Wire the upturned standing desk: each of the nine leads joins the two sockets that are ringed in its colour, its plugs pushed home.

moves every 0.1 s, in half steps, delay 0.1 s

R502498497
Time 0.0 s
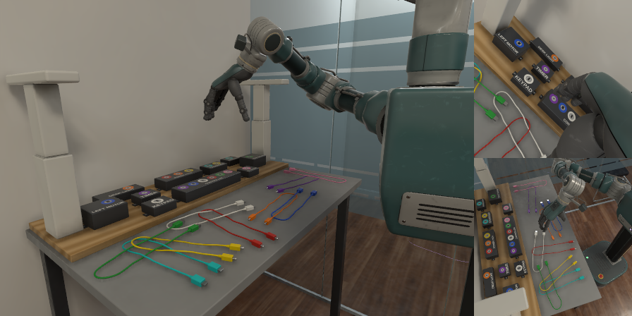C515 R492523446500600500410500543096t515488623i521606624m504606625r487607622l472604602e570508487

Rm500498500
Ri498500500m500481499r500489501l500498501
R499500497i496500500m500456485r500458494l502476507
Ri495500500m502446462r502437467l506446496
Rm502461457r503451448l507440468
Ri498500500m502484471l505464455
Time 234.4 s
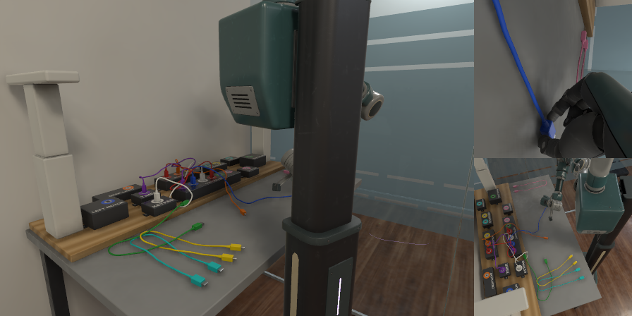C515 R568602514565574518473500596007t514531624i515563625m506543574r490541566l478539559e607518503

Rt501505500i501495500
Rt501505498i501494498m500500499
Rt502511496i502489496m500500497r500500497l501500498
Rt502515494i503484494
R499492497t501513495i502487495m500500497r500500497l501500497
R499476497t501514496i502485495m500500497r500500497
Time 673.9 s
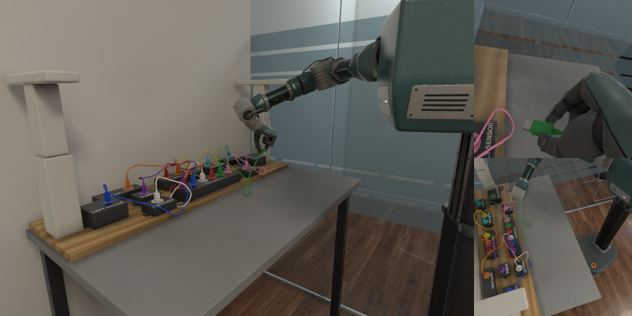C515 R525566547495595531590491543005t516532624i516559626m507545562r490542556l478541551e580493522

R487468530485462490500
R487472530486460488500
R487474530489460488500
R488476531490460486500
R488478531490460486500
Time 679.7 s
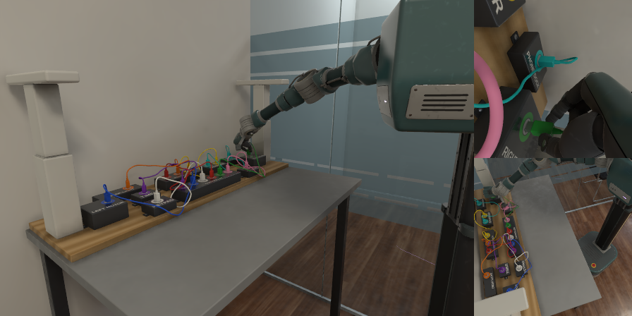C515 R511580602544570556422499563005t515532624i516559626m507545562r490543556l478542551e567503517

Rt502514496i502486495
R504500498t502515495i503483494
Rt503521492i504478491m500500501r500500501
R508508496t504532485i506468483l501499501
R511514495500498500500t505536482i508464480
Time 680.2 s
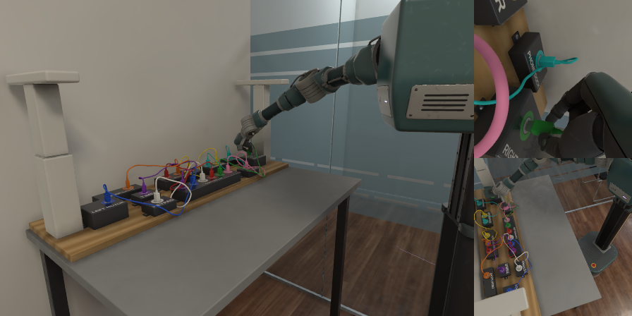C515 R511580602543570557421499561004t516533624i516559626m507545563r490543556l478542551e567503517

R512518494500494500500i508463479
R513518492500492500500r499500499
R512520494498502499500l500501499
R509522494498514499500
R509522494498510499500
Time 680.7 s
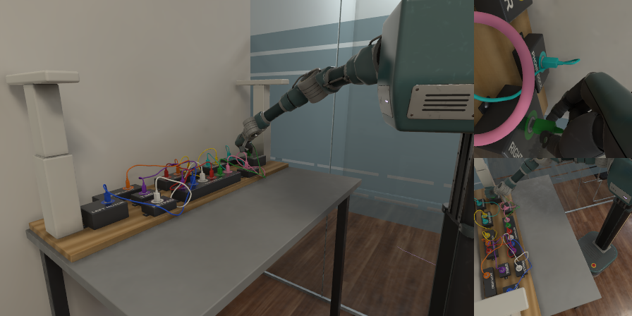C515 R512581602541570559420498560002t515536623i515561626m507545563r490543556l478542551e568504518

R511522491497498498500
R511520491497494498500t506533483m500500499
R510520490
R512520494
R514518497
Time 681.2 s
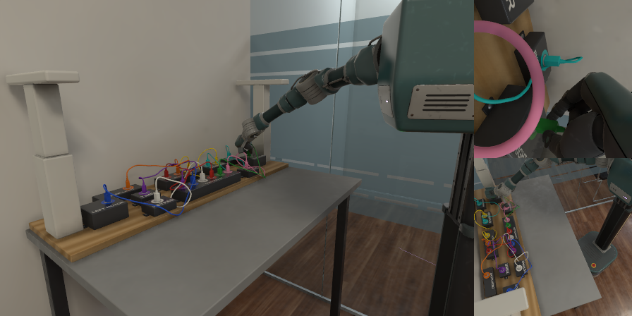C515 R512582602542570558421497561001t512538622i515563626m507545563r489543556l478542551e568505517

R511512495
R508512491
hold
R510512492
R509512494
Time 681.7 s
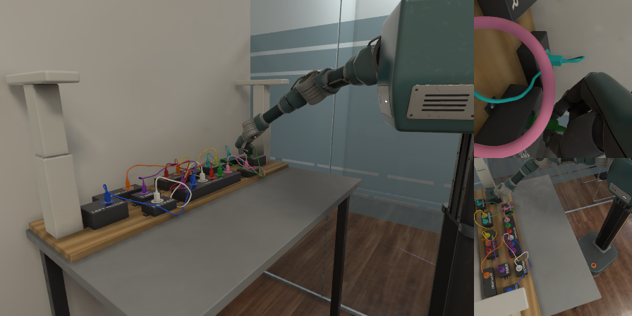C515 R512583602542570558421497561001t512539622i515564626m507545562r489543556l478542551e568505517

hold
hold
R506510495t505523490i506467486
R506506495t502508497i502488497
R503500495t500499500i500501500
R503494495i500501500
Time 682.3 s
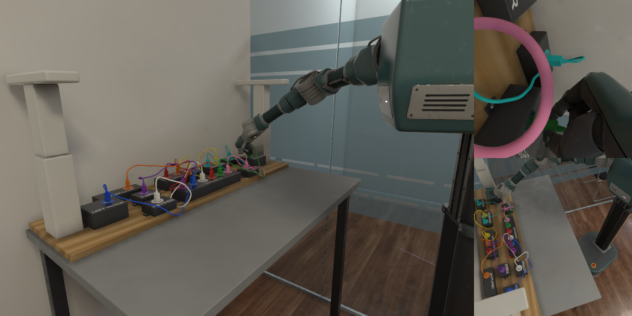C515 R512583602543570558421498561002t512538622i515564626m507545562r489543556l478542551e568505517

R498482492t500499500i500501500
R495466487t500498500i500501500
R488442475t501494500i500504499m500500502r500499502l500499501
R481424465t502488501i500507499m500497504l501497503e514452512
R476426454499500502500t502489502i500505499m499499506r500498506l501498505e510452510
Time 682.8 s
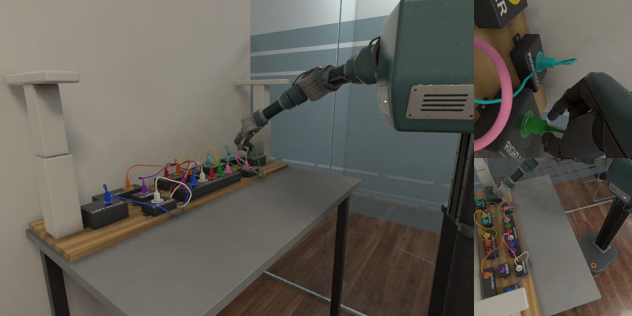C515 R511577600543570557421499561007t512534622i515567626m507545563r490542556l478542551e570500519

R471440441496500502500m499500506r500499504l500499503e508462506
R465460424492500504500t501497501m500500506l500501504
R458474410491502506500m500500505r500500502l500500503
R455480400490502508500t501499500i500499500m500499503
R454482395490500508500m500500502r500500502
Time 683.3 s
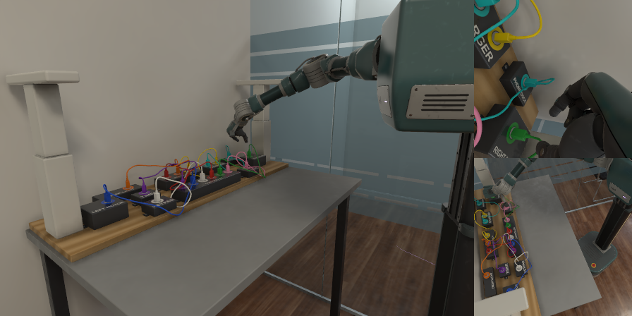C515 R502564583541574554421499561020t514523624i515573625m506543572r490541562l478540557e573490521

R454480395490500508500r500500502l501500501
R454482395488500506500r500500502l501500501
R453480396488500506500r500500502
R453480396490500508500l500499501
R454480395490502508500
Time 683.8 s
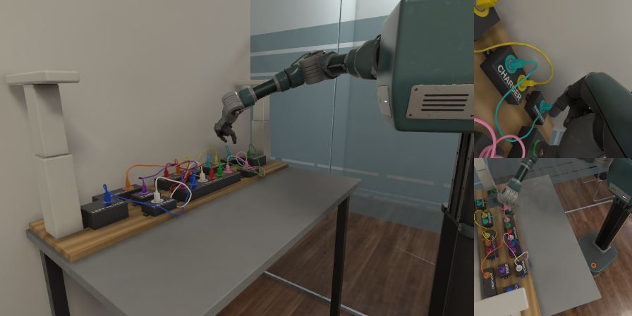C515 R489559556536581547421500561020t515522624i515572625m506543574r490541565l479540559e568487519

R454482395490502508500
R455482396490500508500l501500500
R454482398488500506500
R454480398487500508500e451490473
R454480398489500509500
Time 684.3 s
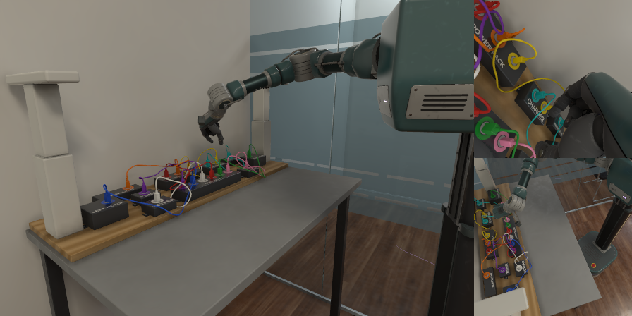C515 R476555529530587539421500562021t515522624i515572625m506543574r490541566l479539560e558485514

R456482402490500508500
R462486410491500506500
R472488435494500505500
R484490457
R495496479497500501500
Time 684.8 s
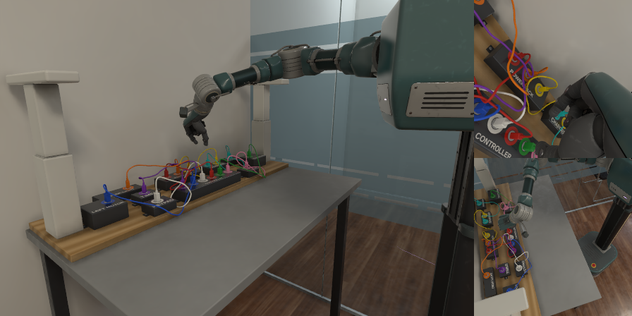C515 R465551506524592532421500561021t515522624i515572625m506543574r490541566l479539560e547484507

hold
hold
R501498498
hold
hold
hold
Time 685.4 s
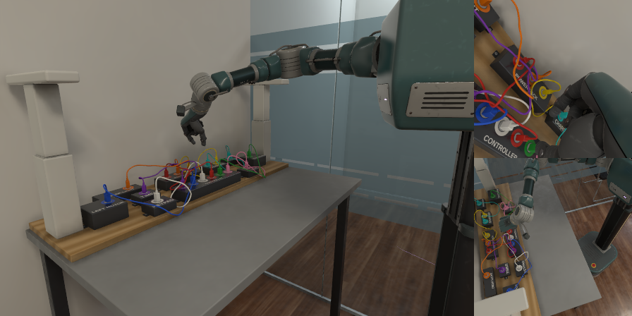C515 R464550504524592530421500561021t515522624i515572625m506543574r490541566l479539560e546484506

R501498498
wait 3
R494502488500498500500
R483504476500494500500
R468506456502488501500
R453508438502484501500
R442510426500480500500
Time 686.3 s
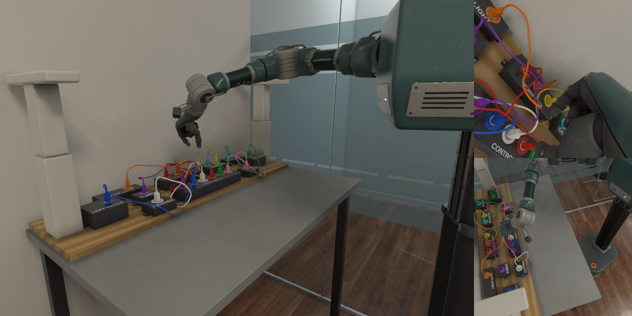C515 R459552498522592532418500557021t515522624i515572625m506543574r490541566l479539560e543484504

R437512419500478500500
R435512416500478500500
R436514417499478502500
R440512422501478503500
R448510432502480501500
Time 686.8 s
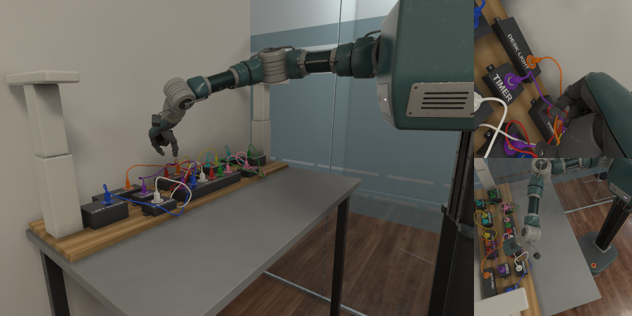C515 R441555478516592535408501540021t515522624i515572625m506543574r490541566l479539560e529488489

R462506449500486500500
R478504468499492502500
R491502484
hold
hold
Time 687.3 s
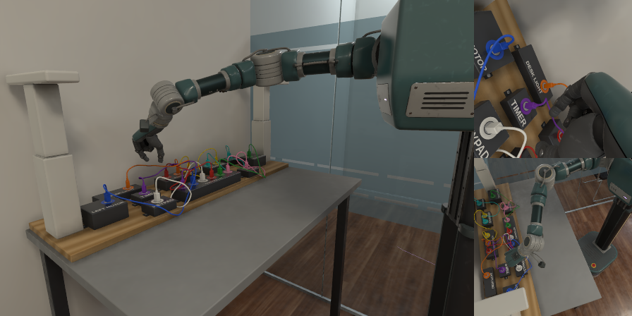C515 R434557469512592537405500532021t515522624i515572625m506543574r490541566l479539560e524490480

hold
R502484497
R504470498
R512458496
R526460494
R551470489
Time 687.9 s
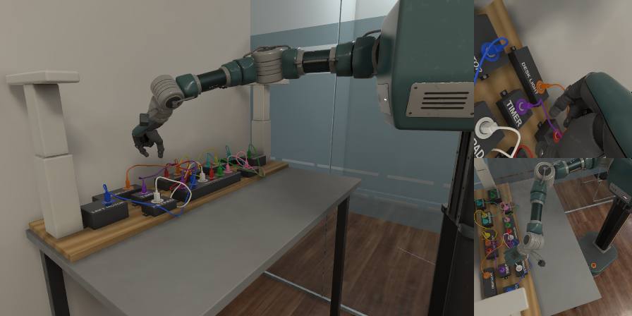C515 R434552469512592537405500532021t515522624i515572625m506543574r490541566l479539560e524487481

R576480485
R599486481
R607486479
R607486479
R596488481
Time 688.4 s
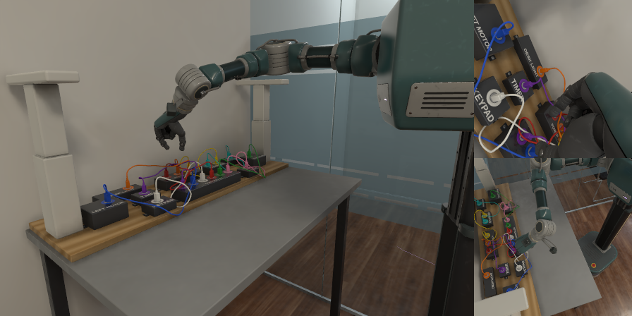C515 R454547465511592537405499531021t515522624i515572625m506543574r490541566l479539560e533481494

R572492484
R544494489
R522498493
R508500496
hold
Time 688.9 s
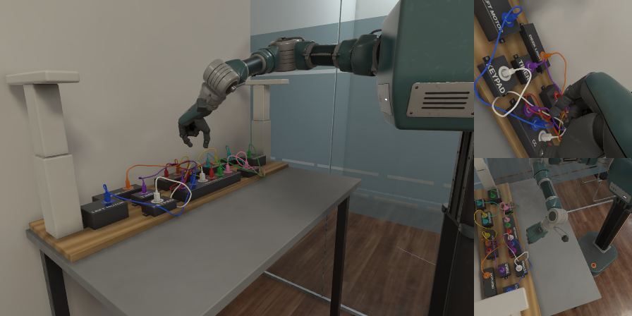C515 R470545463512592537405499531021t515522624i515572625m506543574r490541566l479539560e539479500

hold
hold
hold
hold
hold
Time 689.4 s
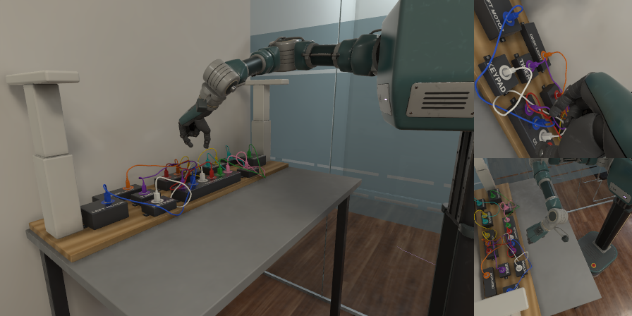C515 R470545463512592537405500532021t515522624i515572625m506543574r490541566l479539560e539479500

hold
hold
hold
hold
hold
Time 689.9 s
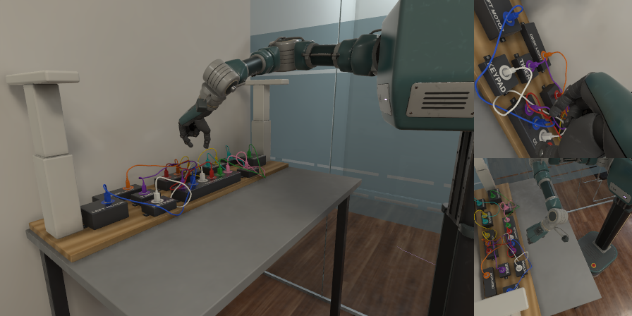C515 R470545463512592537405500532021t515522624i515572625m506543574r490541566l479539560e539479500

done
